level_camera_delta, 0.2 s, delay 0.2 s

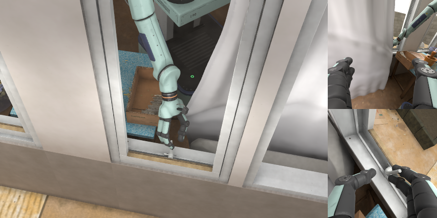R 61 1547 894, 14 82 -56, -74 -29 -61, 37, tips 0 -28 177, 15 35 180, -15 27 178. L 482 1345 1352, -52 27 -81, -85 -19 49, 152, tips 0 92 177, 15 -91 178, -15 -91 178. Camera 1642, 1 83 56, 100 -1 0

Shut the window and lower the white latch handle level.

R504501530500502500483t500501499i500468487m500500500 L500500501500500500500
